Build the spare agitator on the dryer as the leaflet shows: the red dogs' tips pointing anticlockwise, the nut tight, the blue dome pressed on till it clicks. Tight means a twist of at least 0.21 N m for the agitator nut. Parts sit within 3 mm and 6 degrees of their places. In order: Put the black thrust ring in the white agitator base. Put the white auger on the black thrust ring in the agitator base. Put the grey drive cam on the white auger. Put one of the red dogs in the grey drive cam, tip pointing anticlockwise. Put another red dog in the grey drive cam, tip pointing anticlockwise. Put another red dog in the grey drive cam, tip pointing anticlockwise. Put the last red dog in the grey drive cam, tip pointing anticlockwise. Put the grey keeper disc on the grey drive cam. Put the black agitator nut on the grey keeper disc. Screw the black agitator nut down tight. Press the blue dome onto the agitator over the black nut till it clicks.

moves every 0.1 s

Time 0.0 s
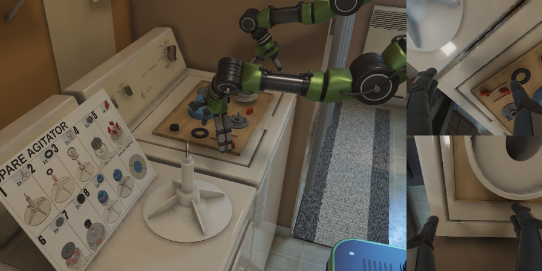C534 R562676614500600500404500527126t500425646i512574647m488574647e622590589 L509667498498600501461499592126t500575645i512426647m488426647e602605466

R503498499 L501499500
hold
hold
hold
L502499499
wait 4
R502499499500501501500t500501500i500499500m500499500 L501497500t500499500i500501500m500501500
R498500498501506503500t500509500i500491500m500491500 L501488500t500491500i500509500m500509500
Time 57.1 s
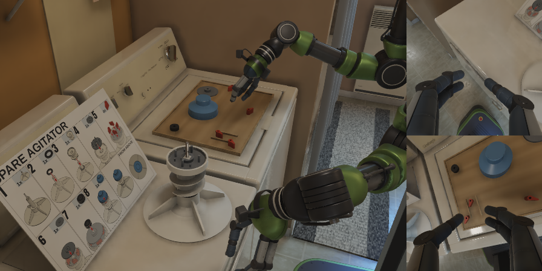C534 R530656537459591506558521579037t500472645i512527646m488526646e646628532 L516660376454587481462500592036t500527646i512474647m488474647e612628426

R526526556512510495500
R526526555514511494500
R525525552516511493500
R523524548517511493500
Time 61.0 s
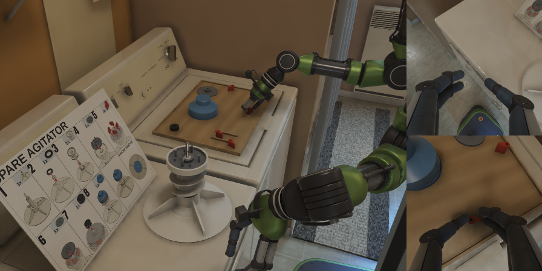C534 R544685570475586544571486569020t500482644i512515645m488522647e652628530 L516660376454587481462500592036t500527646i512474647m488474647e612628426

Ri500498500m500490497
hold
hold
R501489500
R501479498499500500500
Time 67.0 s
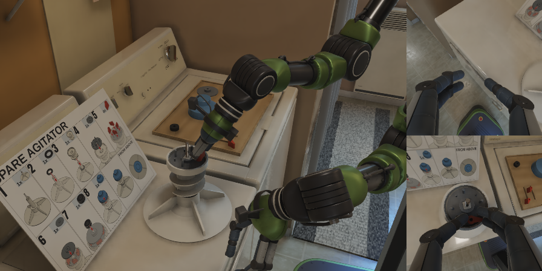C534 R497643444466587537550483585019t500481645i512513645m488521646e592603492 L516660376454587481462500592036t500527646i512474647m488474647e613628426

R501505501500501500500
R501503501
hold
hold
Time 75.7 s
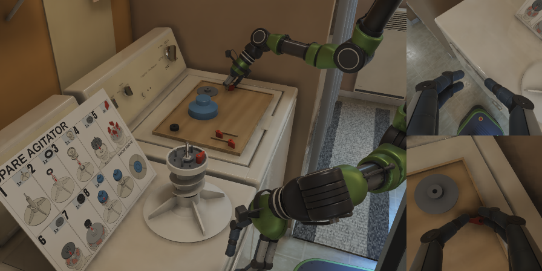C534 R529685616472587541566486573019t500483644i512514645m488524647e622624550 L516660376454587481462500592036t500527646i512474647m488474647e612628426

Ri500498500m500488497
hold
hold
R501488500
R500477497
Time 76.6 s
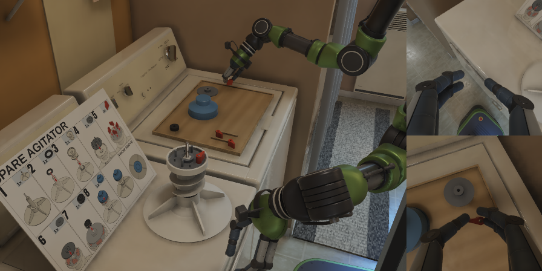C534 R526672604467588534564494577018t500483644i512512645m488523647e624625547 L516660376454587481462500592036t500527646i512474647m488474647e612628426

R485476439490494505500
R484477437490494505500
R484478437491494504500
R483479437491494504500
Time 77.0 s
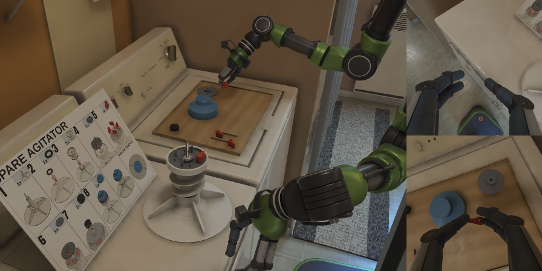C534 R519664582460589522558506581018t500483644i512512645m488523647e626626543 L516660376454587481462500592036t500527646i512474647m488474647e612628426

R483479437492494504500
R484480437492494504500
R484479436493494503500
R483479436494495503500
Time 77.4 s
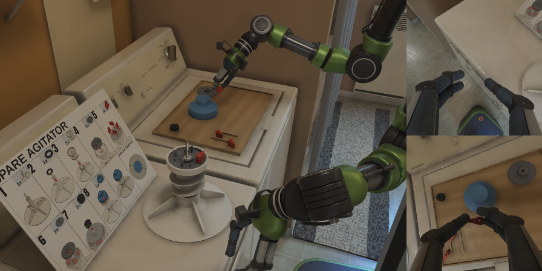C534 R513657560456589511552516584018t500483644i512512645m488523647e627627539 L516660376454587481462500592036t500527646i512474647m488474647e612628426

R483479436494495502500
R483480437494495502500
R483480437495495502500
R483480437496495502500t500505499m500488496
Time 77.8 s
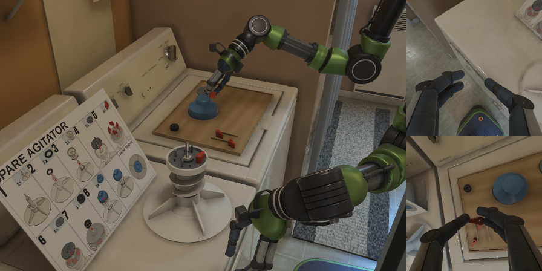C534 R506651537453588503547522586018t500483644i512512645m488523647e624626537 L516660376454587481462500592036t500527646i512474647m488474647e612628426

R483480436496496502500
R483480436496496501500
R484481436497496501500
R484480436499496501500
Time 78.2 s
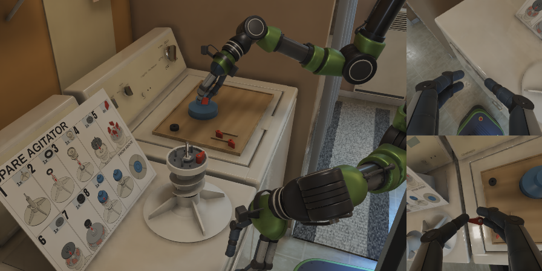C534 R500644515452588498543525587018t500482645i512512645m488522646e618625533 L516660376454587481462500592036t500527646i512474647m488474647e612628426

R484481435500496500500
R483480435501497500500
R483480435503497499500
R484481435505498499500
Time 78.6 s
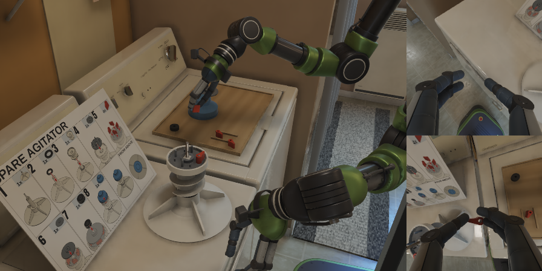C534 R493638492453588499540522589018t500482645i512512645m488522646e608621526 L516660376454587481462500592036t500527646i512474647m488474647e612628426

R484481435507498499500
R484482435509499499500
R484482434512500498500
R484483433515500497500
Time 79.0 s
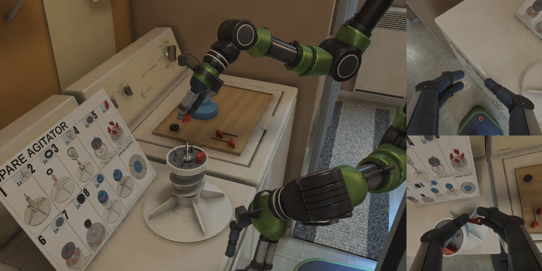C534 R487632469456589509539510591018t500482645i512512645m488522646e596614514 L516660376454587481462500592036t500527646i512474647m488474647e612628426

R484486434517501496500
R486490438519502496500
R490502453515502497500
R495513469511501499500
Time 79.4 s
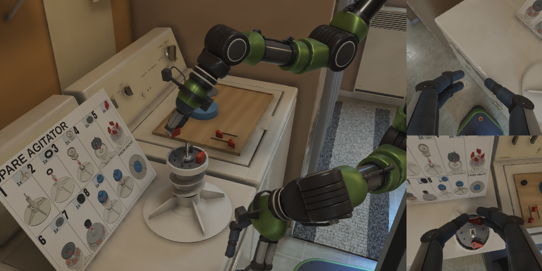C534 R481631449461587529541489590018t500482645i512512645m488522646e583598496 L516660375454587481462500592036t500527646i512474647m488474647e613628426

R499520486
R501519496
R501512500
hold
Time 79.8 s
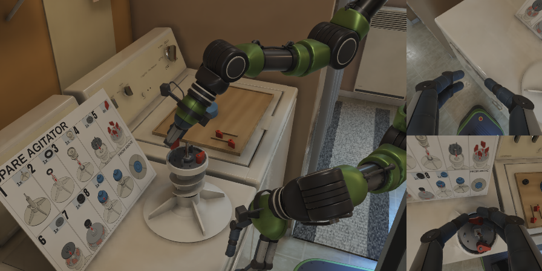C534 R481637447461586531541486590018t500482645i512512645m488522646e582595493 L516660376454587481462500592036t500527646i512474647m488474647e613628426

hold
hold
hold
hold
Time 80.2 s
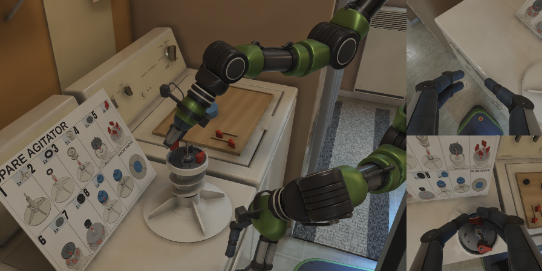C534 R481637447460586531541486590018t500482645i512512645m488522646e582595493 L516660376454587481462500592036t500527646i512474647m488474647e613628426

R502499502
hold
R501501502500502499500
R500503501499504498500
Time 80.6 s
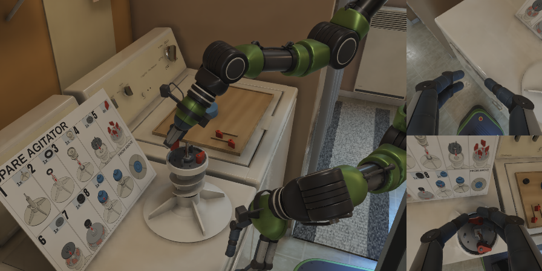C534 R481637447461587532542486590018t500482645i512512645m488522646e582595493 L516660376454587481462500592036t500527646i512474647m488474647e613628426

R499504501499506497500
R499505501499505498500
R500505501499504498500
R501505501
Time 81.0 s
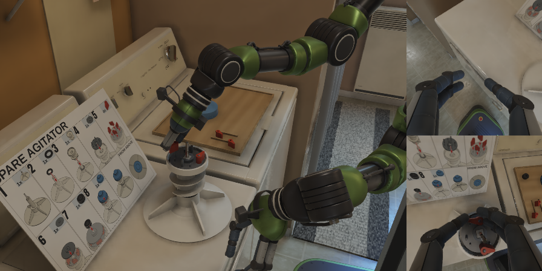C534 R480639447466588533547486587018t500482645i512512645m488522646e580592492 L516660376454587481462500592036t500527646i512474647m488474647e613628426

R502506501
R502506501500501500500
R502506501
R501506501
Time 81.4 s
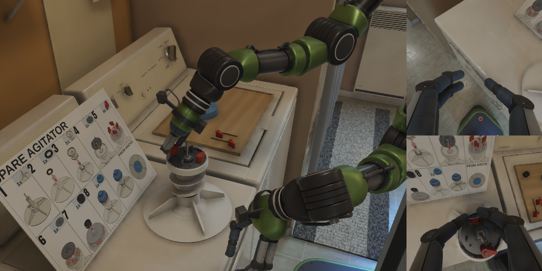C534 R480642447467588533548486587018t500482645i512512645m488522646e580591492 L516660376454587481462500592036t500527646i512474647m488474647e613628426

R501505501
R501505501
R502505501
R502505501500501500500
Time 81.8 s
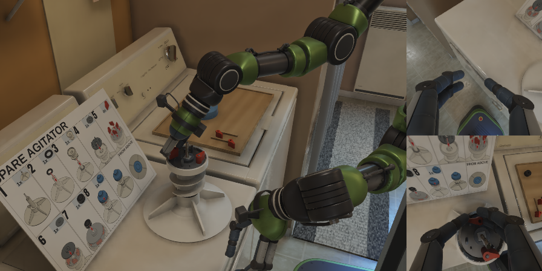C534 R480644447467588533548486587018t500482645i512512645m488522646e580591492 L516660376454587481462500592036t500527646i512474647m488474647e613628426

R502503501
R502501501
hold
hold
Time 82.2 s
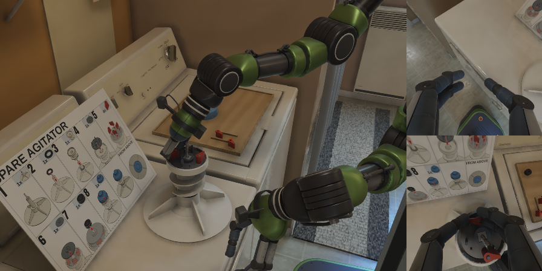C534 R480645447467588533549486586018t500482645i512512645m488522646e580591492 L516660376454587481462500592036t500527646i512474647m488474647e613628426

hold
hold
R502499502
hold
hold
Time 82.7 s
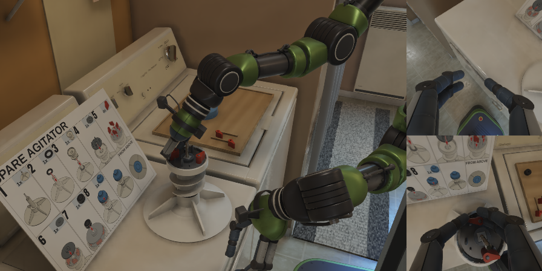C534 R480645447467588533549486586018t500482645i512512645m488522646e580591492 L516660376454587481462500592036t500527646i512474647m488474647e613628426

R502499502
hold
hold
R501499501
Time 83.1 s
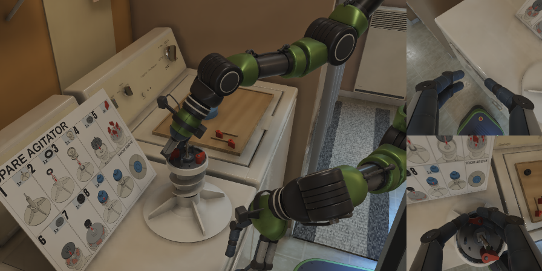C534 R480645448467588533549486586018t500482645i512512645m488522646e580592492 L516660376454587481462500592036t500527646i512474647m488474647e613628426

hold
hold
R501499500
hold
hold
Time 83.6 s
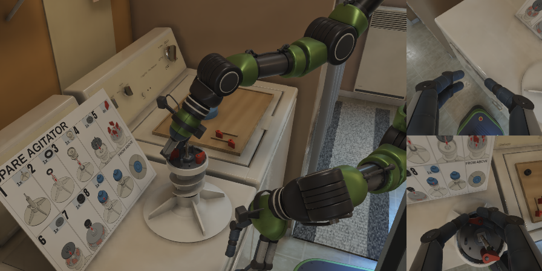C534 R480645448467588533549486586018t500482645i512512645m488522646e580591492 L516660376454587481462500592036t500527646i512474647m488474647e613628426

R501499500
hold
hold
hold
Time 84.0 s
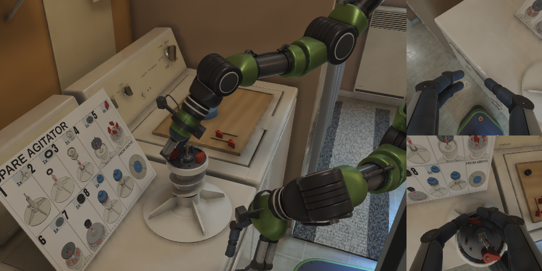C534 R480645447467588533549486586018t500482645i512512645m488522646e580591491 L516660376454587481462500592036t500527646i512474647m488474647e613628426

R502499501
hold
hold
Rt500505499m500493498
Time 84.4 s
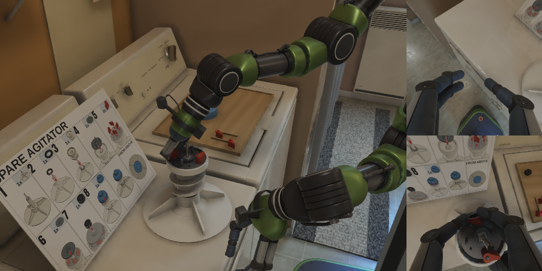C534 R480645447467588533549486586018t500482645i512512645m488522646e580591492 L516660376454587481462500592036t500527646i512474647m488474647e613628426

Rt500501500m500498500
Rt500499500i500501500m500501500
Rt500498500i500503500m500502500
Rt500497499i500504500m500503499
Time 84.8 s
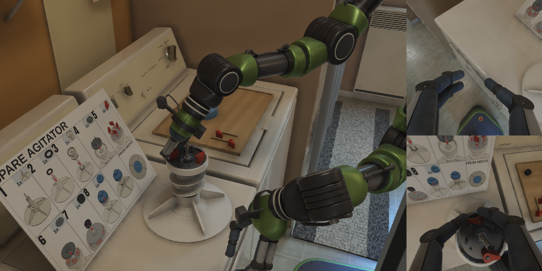C534 R480645447467588533549486586022t500480645i512514645m488524647e580591492 L516660376454587481462500592036t500527646i512474647m488474647e613628426

Rt500496500i500505500m500503500
Ri500503500
Rt500497500i500506501m500499500
Rt500498500i500506501m500498500
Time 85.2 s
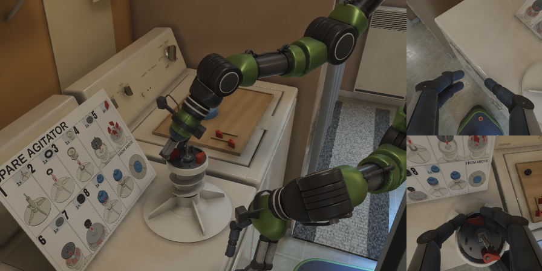C534 R480645447467588533549486586029t500476645i512519645m488526647e580591492 L516660376454587481462500592036t500527646i512474647m488474647e613628426

Rt500498500
Ri500503501
Ri500502501m500499500
hold
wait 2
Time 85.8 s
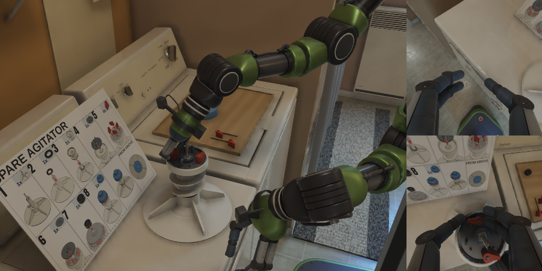C534 R480645447467588533549486586032t500475645i512524646m488524646e580591492 L516660376454587481462500592036t500527646i512474647m488474647e613628426

R502488501t500497500i500503500m500502500
R502479503499500500500
R505476514492495502500
R510480527485489503500
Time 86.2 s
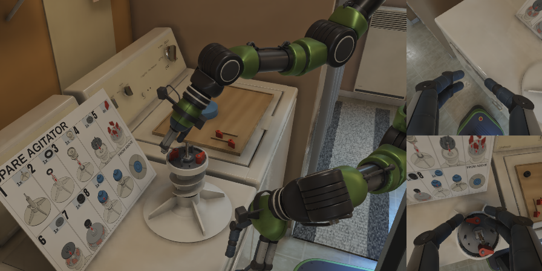C534 R481639449465589528546490588037t500472645i512526646m488526646e581593493 L516660376454587481462500592036t500527646i512474647m488474647e613628426

R517490545479481505500
R524499559477475507500
R530511566482472508500
R534519565490471508500
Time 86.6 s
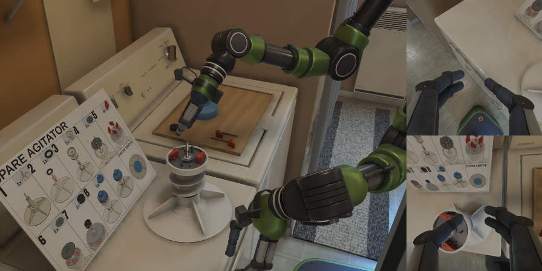C534 R488640468455589495519515597037t500472645i512526646m488526646e594613514 L516660376454587481462500592036t500527646i512474647m488474647e613628426

R537526560499471506500
R538531556506472505500
R540534554510473504500
R540536553513473504500
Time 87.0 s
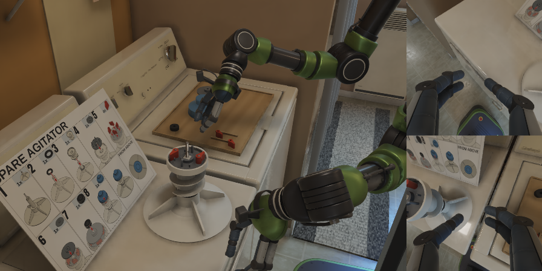C534 R501650487452587485485508599037t500472645i512526646m488526646e607621526 L516660376454587481462500592036t500527646i512474647m488474647e612628426

R541536553514473503500
R541536553514473503500
R541536551512474502500
R539534548510475503500
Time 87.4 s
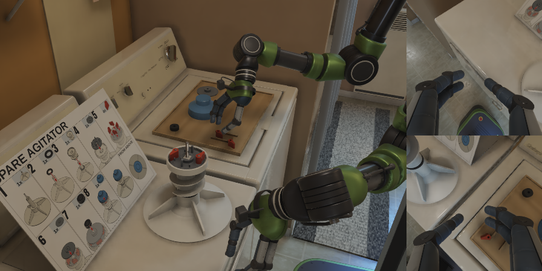C534 R515663505453587484455492589037t500472645i512527646m488526646e618625532 L516660376454587481462500592036t500527646i512474647m488474647e612628426

R534531542507478502500
R528528536504482502500
R519525525502488501500
R510521514501493501500
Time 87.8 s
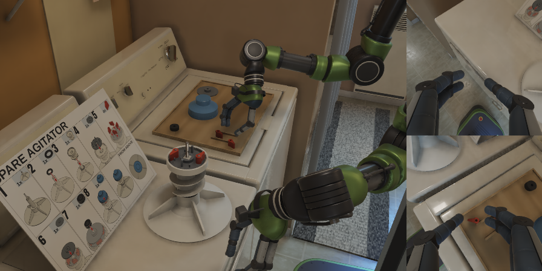C534 R524672516454586478438487578037t500472645i512527646m488526646e624626534 L516660376454587481462500592036t500527646i512474647m488474647e612628426

R505515505
R502508501
hold
hold
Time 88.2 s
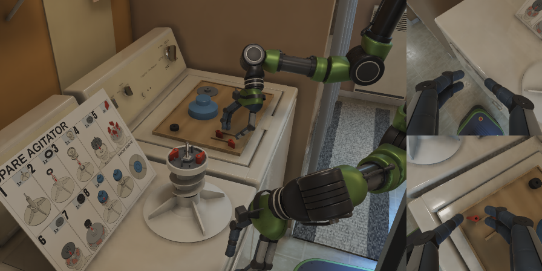C534 R524675517455586478437486577037t500472645i512526646m488526646e625627535 L516660376454587481462500592036t500527646i512474647m488474647e612628426

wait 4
R501499500
hold
hold
R500506499
R500513498501499500500
R500519498
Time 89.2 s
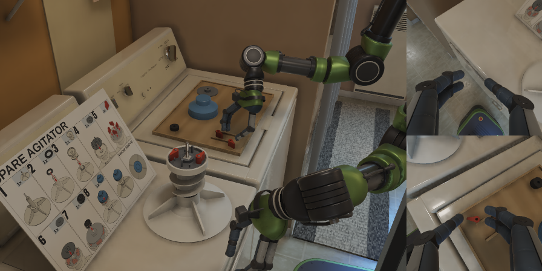C534 R524677516455587478437486576037t500472645i512526646m488526646e624626534 L516660376454587481462500592036t500527646i512474647m488474647e612628426

R501520499
R501518500
R501513500
R501508500
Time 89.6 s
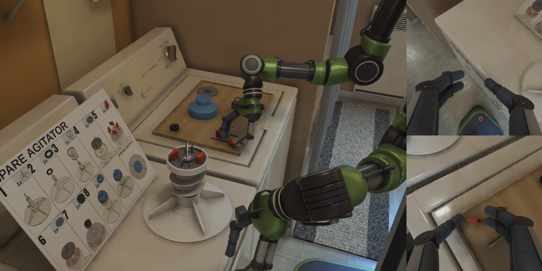C534 R524684516455587479436486576037t500472645i512526646m488526646e624626534 L516660376454587481462500592036t500527646i512474647m488474647e612628426

hold
hold
hold
Rt500504500i500496500m500496500
R501499501t500508500i500493500m500493500
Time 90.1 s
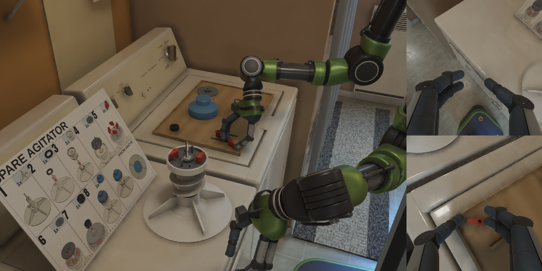C534 R524685516455587479436486576034t500474645i512525646m488524646e624626534 L516660376454587481462500592036t500527646i512474647m488474647e612628426

Rt500503499i500497499m500497499
Rt500502500i500498500m500498500
Rt500504500i500496500m500495500
Rt500504501m500496501
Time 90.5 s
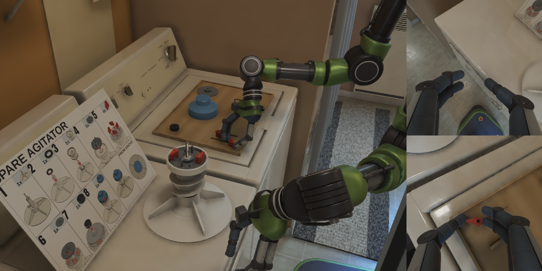C534 R524685516455587479436486576025t500478645i512520646m488521647e624626534 L516660376454587481462500592036t500527646i512474647m488474647e612628426

Rt500501500i500496500m500499500
R502500501t500501499i500501500m500498499
Rt500505498i500499499m500495498
Rt500508498i500496499m500493498
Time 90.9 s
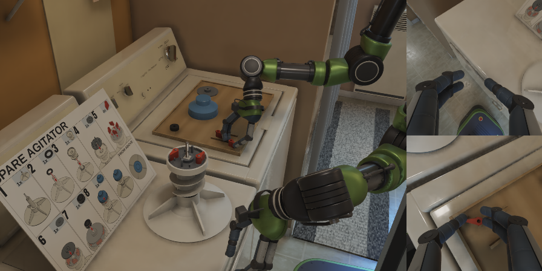C534 R524685516455587479436486576023t500479645i512518646m488521647e624626534 L516660376454587481462500592036t500527646i512474647m488474647e612628426

Rt500509498m500492498
Ri500496499
Rt500507498i500497499m500490497
Rm500489497
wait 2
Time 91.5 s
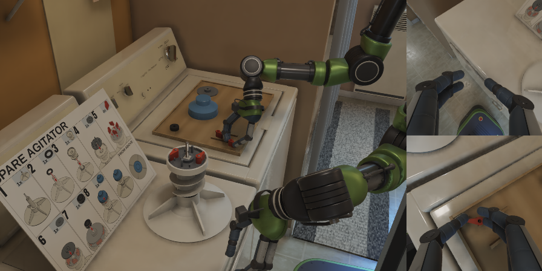C534 R524685516455587479436486576019t500481645i512513645m488521647e624626534 L516660376454587481462500592036t500527646i512474647m488474647e612628426

R501489500
R500478499
R496466489502499500500
R492460478504498501500
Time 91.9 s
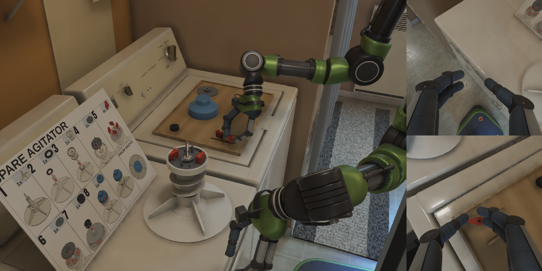C534 R523679515455587479436485576019t500481645i512513645m488521647e624626534 L516660376454587481462500592036t500527646i512474647m488474647e612628426

R487457465506497501500
R484457457506496501500
R482458452505495501500
R480458451504494502500
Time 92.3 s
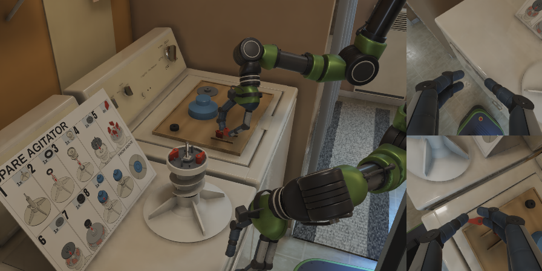C534 R518664501455588483433479572019t500481645i512513645m488521647e617625531 L516660376454587481462500592036t500527646i512474647m488474647e612628426

R480459450503494502500
R480459450502494502500
R481460450501493502500
R480460450500493502500
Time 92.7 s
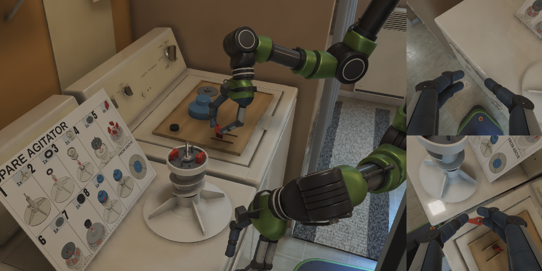C534 R510650484454587483429475566019t500481645i512513645m488521647e605620524 L516660376454587481462500592036t500527646i512474647m488474647e612628426

R480460450499492501500
R479461450499492501500
R479462449498492501500
R479464448498492501500
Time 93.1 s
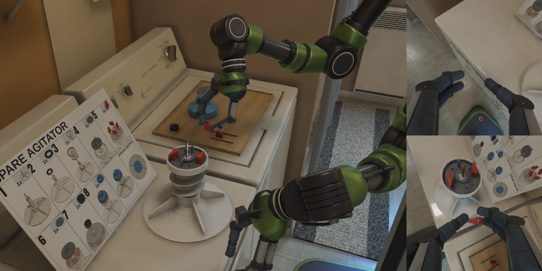C534 R502637466455587478423475559019t500481645i512513645m488521647e592611515 L516660376454587481462500592036t500527646i512474647m488474647e613628426

R478466447497492500500
R477470447496491499500
R475481448495490496500
R476495451493489494500
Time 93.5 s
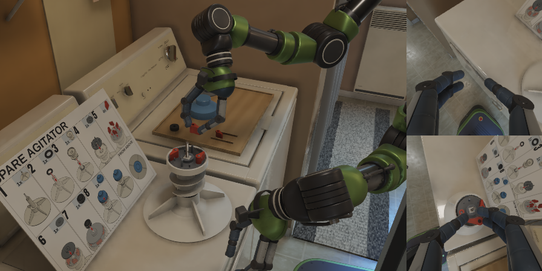C534 R494627447459586470417478551019t500481645i512513645m488521647e579598505 L516660376454587481462500592036t500527646i512474647m488474647e613628426

R483512466494491494500
R491524481
R498526493
R501521499499499500500
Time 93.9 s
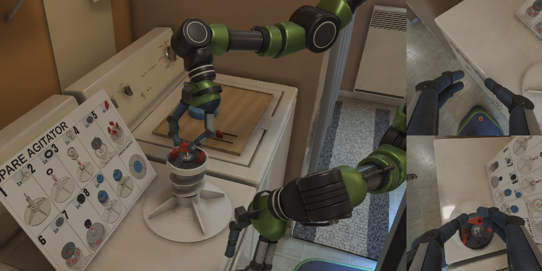C534 R488633437467587463412486545019t500481645i512513645m488521647e571586501 L516660376454587481462500592036t500527646i512474647m488474647e613628426

R503513501
hold
hold
hold
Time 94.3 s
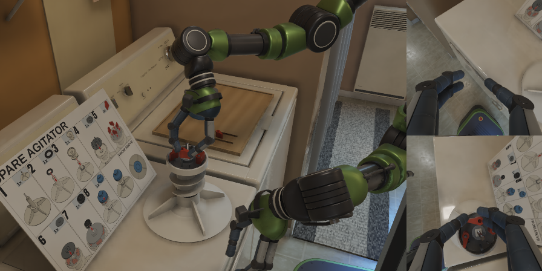C534 R489637437467587463412486545019t500481645i512513645m488521647e571586501 L516660376454587481462500592036t500527646i512474647m488474647e613628426

R501499501
hold
R501499501500502500500
R501502500502505500500
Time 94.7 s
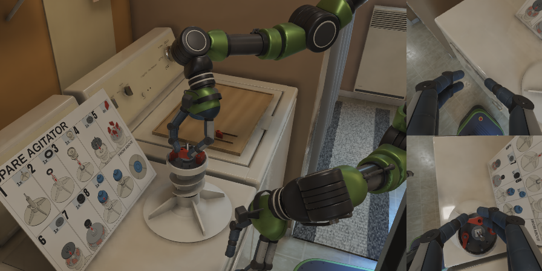C534 R488637437467587463412486545019t500481645i512513645m488521647e571586501 L516660376454587481462500592036t500527646i512474647m488474647e613628426

R501504499503506501500
R501505499503506501500
R501505500502505501500
R501505500501504501500t500506498m500488496
